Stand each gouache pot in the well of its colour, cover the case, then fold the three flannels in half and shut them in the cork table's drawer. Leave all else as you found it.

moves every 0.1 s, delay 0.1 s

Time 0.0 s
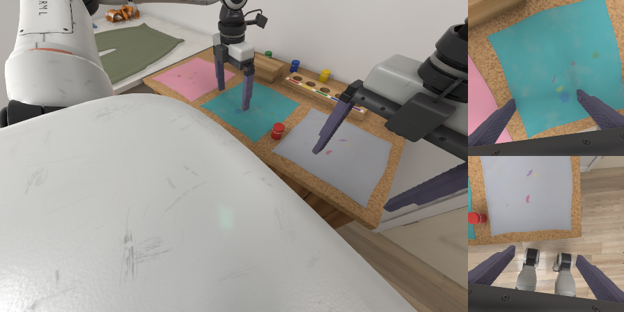C554 R553564288500600500559500419128e593512225 L500585374500600500559500419128e431510347 E554554

hold
E490501
E465505
E431510
E401514
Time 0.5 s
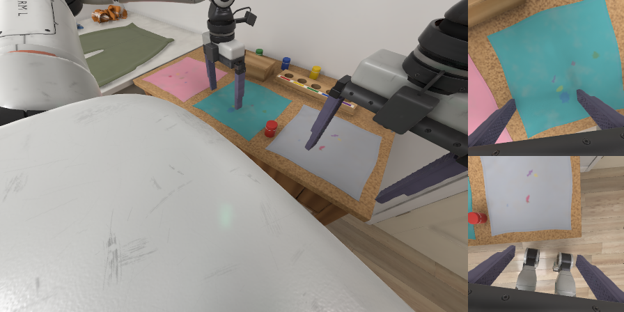C555 R546564294500600500569500427128e593511237 L483585373500600500569500427128e417510337 E546555

E384517
E384516
E403514
E436509
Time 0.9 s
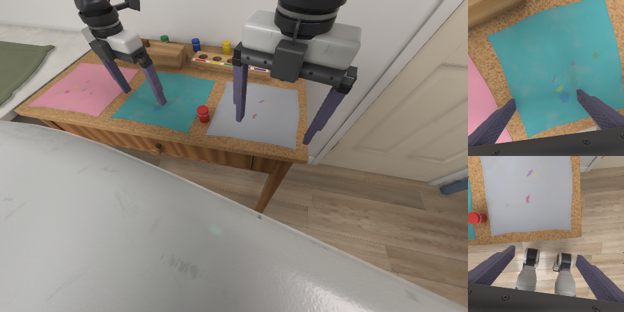C559 R512563309500600500595500468128e580510281 L419584350500600500595500468128e378509287 E519559

hold
hold
hold
hold
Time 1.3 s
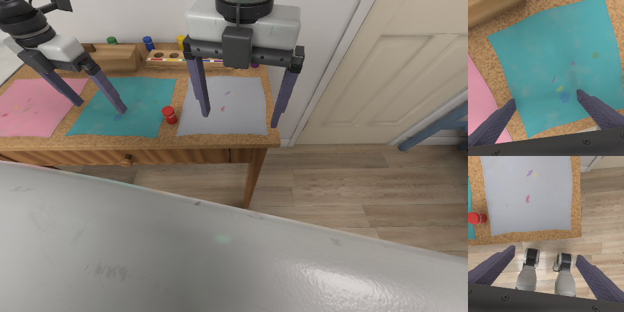C560 R503562310500600500598500479128e574510290 L406583340500600500598500479128e373508273 E512560

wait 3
R500497500 L500497500
R500491500e500491500 L500491500e500491500
R500484500e500483500 L500483500e500482500
R500478500e500478500 L500478500e500478500
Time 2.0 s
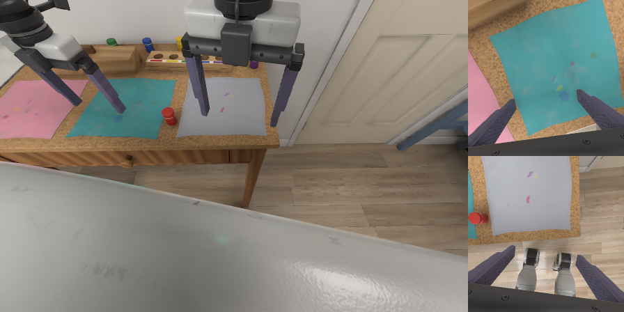C560 R503562310500600500598500479128e574510290 L406583340500600500598500479128e373508273 E512560

R500474500e499477500 L500474500e500478500
R500474500e499477500 L500475500e500478500
R500477500e500477500 L500477500e500478500
R500480500e500478500 L500480500e500478500
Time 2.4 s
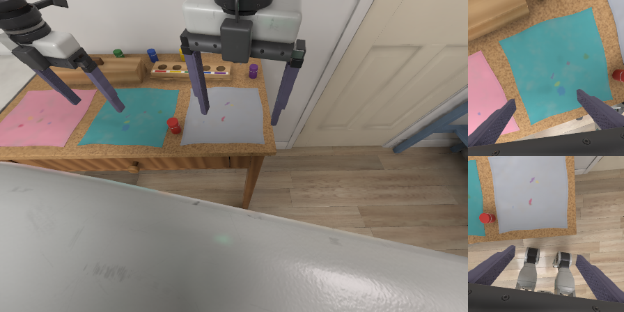C560 R503561310500600500598500479128e574509290 L406582340500600500598500479128e373508273 E512560

R500480500e500479500 L500479500e500478500
R500478500e500479500 L500478500e500478500
R500478500e500478500 L500478500e500478500
R500479500e500478500 L500479500e500478500
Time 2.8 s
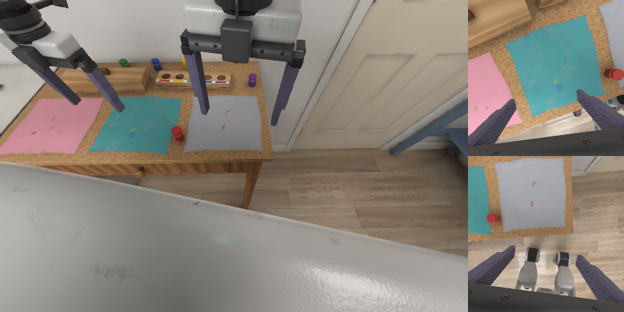C560 R503561310500600500598500479128e574509290 L406582340500600500598500479128e373508273 E512560

R500483500e500480500 L500483500e500480501
R500489500e501486501 L500489500e500484501
R500496500 L500496500
hold
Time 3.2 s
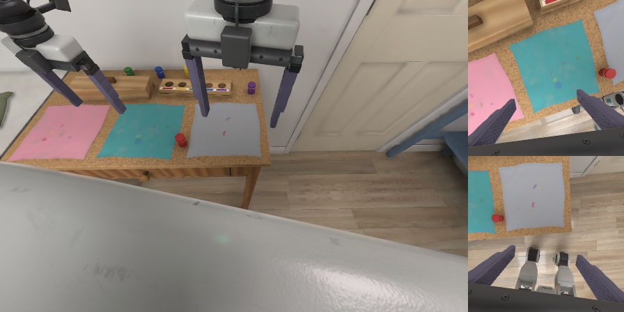C560 R503563310500600500598500479128e574510290 L406584340500600500598500479128e373508274 E512560

hold
hold
hold
E503499
E518493
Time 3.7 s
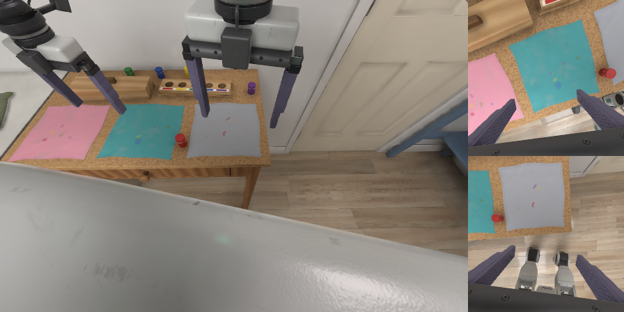C560 R503563310500600500598500479128e574510290 L406583340500600500598500479128e373508273 E512560

E545483
E578471
E609460
E632452
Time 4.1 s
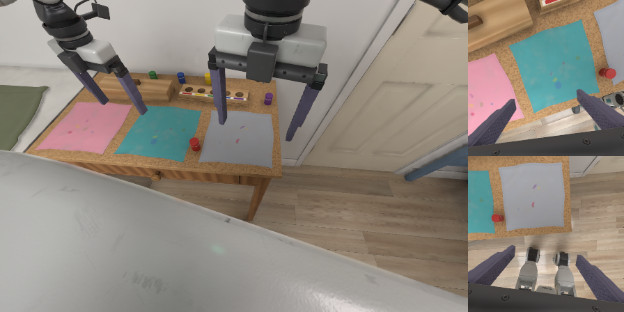C556 R520564307500600500591500458128e585511271 L431585357500600500591500458128e384510299 E524555

E644447
E645447
E634451
E611459
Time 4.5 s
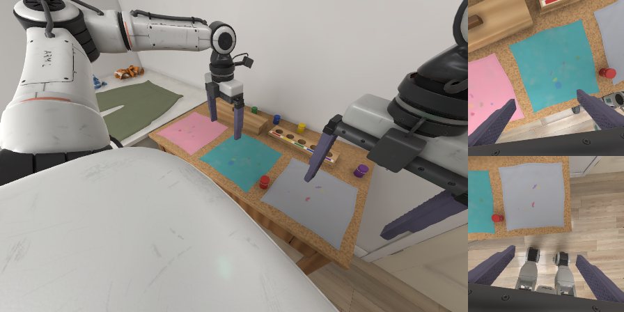C543 R559568279500600500550500413128e591516213 L515589371500600500550500413128e444514350 E560542

E580470
hold
hold
hold
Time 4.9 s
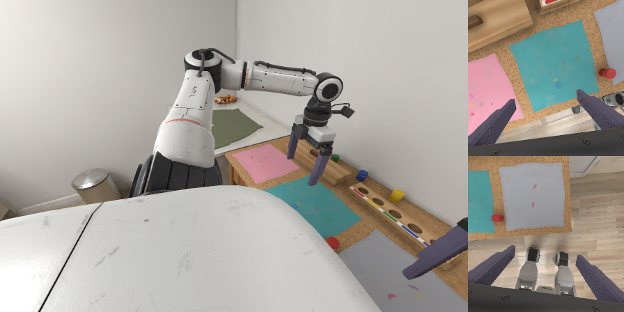C536 R572571255500600500519500402128e580518182 L561592356500600500518500402128e487517361 E579535

hold
hold
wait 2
B500500501
B500500505
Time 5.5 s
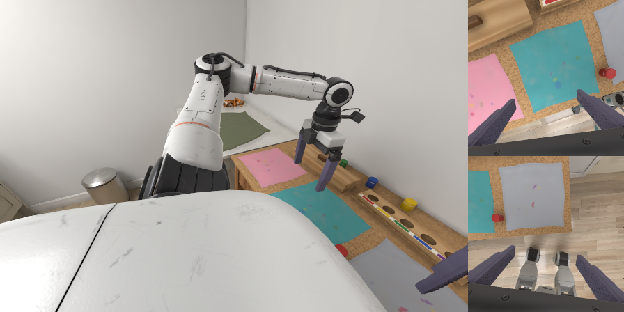C535 R572571254500600500517500402128e580518181 L563592356500600500517500401128e489517361 E580535

B500500511
B500500519
B500500527
L499500500 B500500534
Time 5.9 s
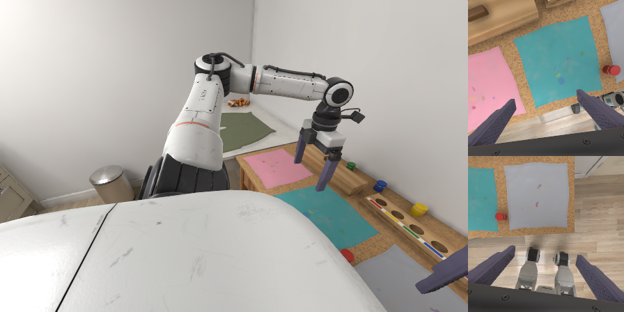C535 R572571254500600500517500402128e580518181 L563592356500600500517500401128e489517361 E580535

B500500540
R500500501 L499500501 B500500546
B500500552
B500500557
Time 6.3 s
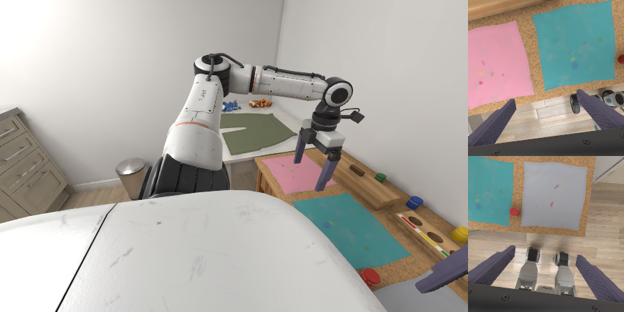C535 R572571254500600500517500402128e580518181 L563592356500600500517500401128e488517361 E580535

B500500562
R499499500 B500500567
B500500572
L499500500 B500500575
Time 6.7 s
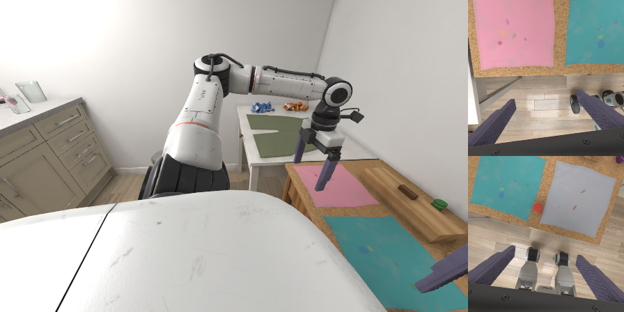C535 R572571254500600500517500401128e580518181 L563592356500600500517500401128e488517361 E580535

B500500578
B500500580
B500500581
B500500582
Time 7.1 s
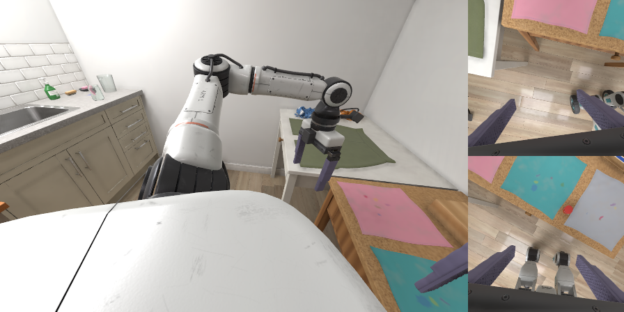C535 R572571254500600500517500402128e580518181 L562592356500600500517500401128e488517361 E580535

B500500582
R500500501 B500500582
B500500581
B500500580
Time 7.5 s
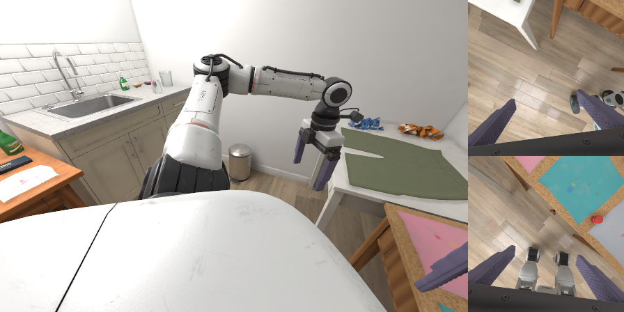C535 R572571255500600500517500402128e580518182 L562592356500600500517500401128e488517361 E580535

B500500577
R500500499 B500500574
B500500571
B500500567
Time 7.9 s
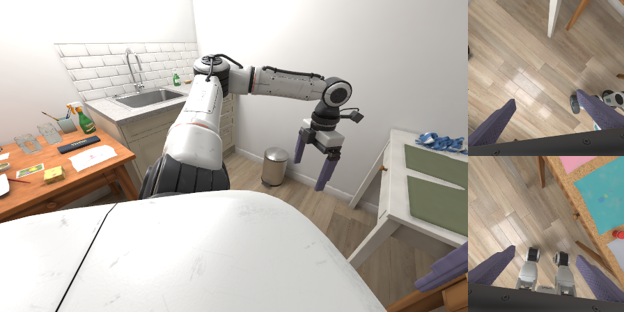C535 R572571255500600500517500402128e580518181 L562592356500600500517500401128e488517361 E580535

B500500562
B500500557
B500500551
B500500545
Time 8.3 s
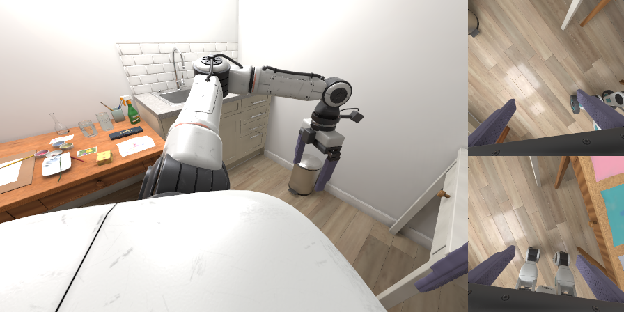C535 R572571255500600500517500402128e580518181 L563592356500600500517500401128e488517361 E580535

L501500500 B500500539
B500500532
R500500499 B500500525
B500500518
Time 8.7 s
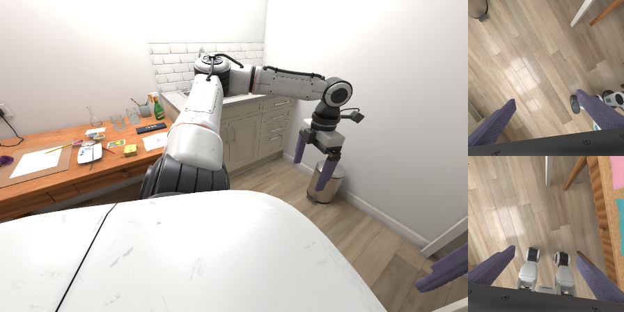C535 R572571254500600500517500402128e580518181 L563592356500600500517500401128e488517361 E580535

L501500499 B500500511
B501500504
R501500499 B507500500
B518500500
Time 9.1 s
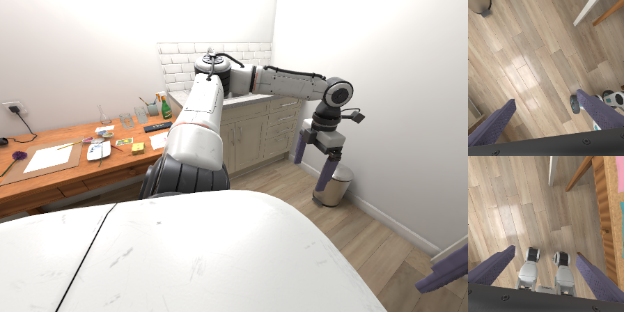C535 R572570254500600500517500402128e580518181 L563592356500600500517500401128e489517361 E580535

B530500500
B541500500
B550500500
B557500500
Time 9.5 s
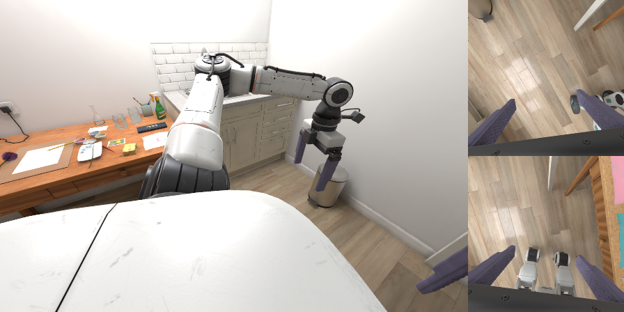C535 R572570254500600500517500402128e580518181 L563592356500600500517500401128e489517361 E580535

B561500499
B563500499
B564500500
B562500500
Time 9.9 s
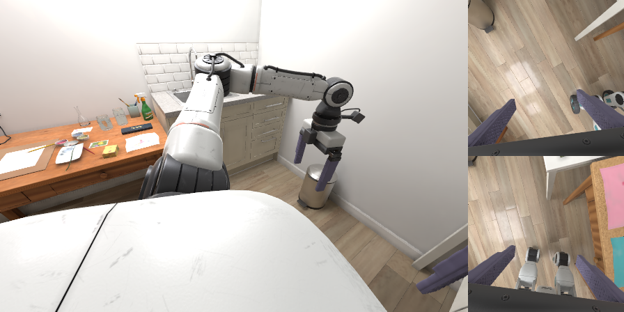C535 R572571254500600500517500401128e580518181 L563592356500600500517500401128e489517361 E580535

B557500500
B550500500
B542500500
B532500499
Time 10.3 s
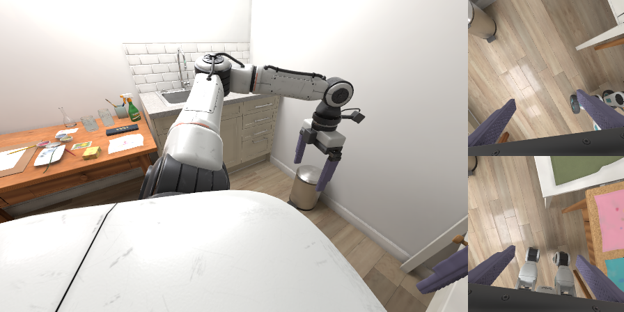C535 R572571254500600500517500402128e580518181 L563592355500600500517500401128e488517361 E580535

R499500500 B521500499
B510500500
B502500497
B499500490
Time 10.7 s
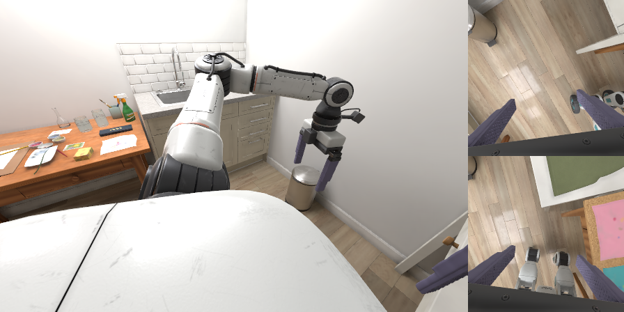C535 R572571254500600500517500402128e580518181 L563592355500600500517500401128e489517361 E580535

B499500482
B500500474
L501500499 B501500465
B501500457
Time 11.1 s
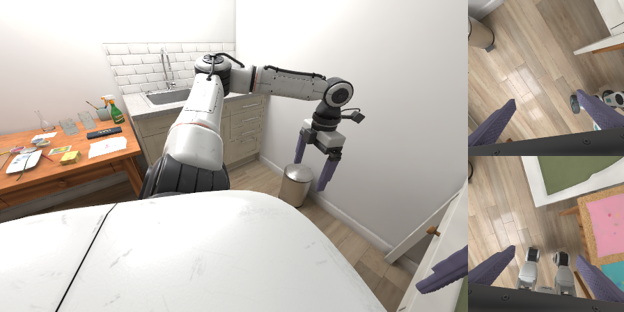C535 R572571254500600500517500402128e580518181 L563592355500600500517500401128e489517361 E580535

B500500451
R500500499 L501500500 B500500445
B500500439
B500500433
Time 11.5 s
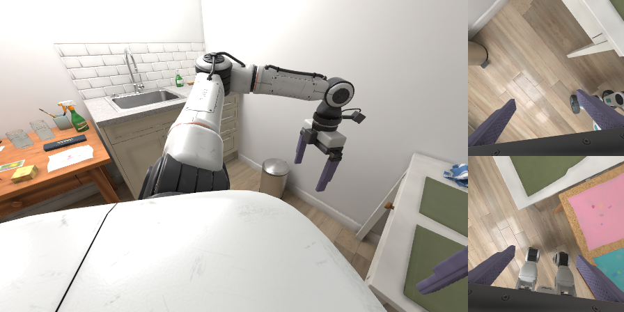C535 R572571254500600500517500402128e580518181 L563592355500600500517500401128e489516361 E580535

B500500429
L500499499 B500500425
B500500422
B500500420
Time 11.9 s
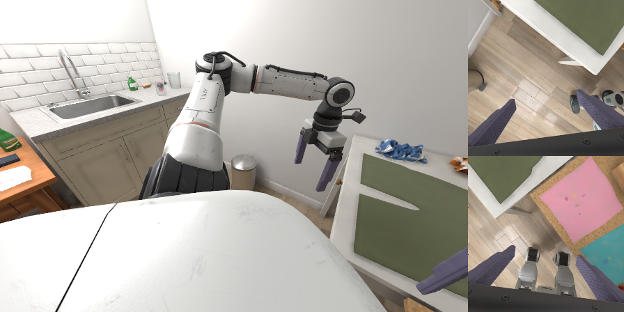C535 R572571254500600500517500402128e580518181 L563592355499600500517500401128e489516361 E580535

B500500419
B500500419
B500500420
B500500421
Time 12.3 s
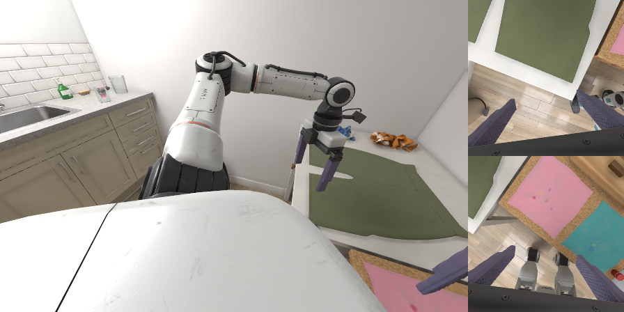C535 R572571254500600500517500402128e580519181 L563592355499600500517500401128e489516361 E580535

B500500423
B500500427
B500500431
B500500435
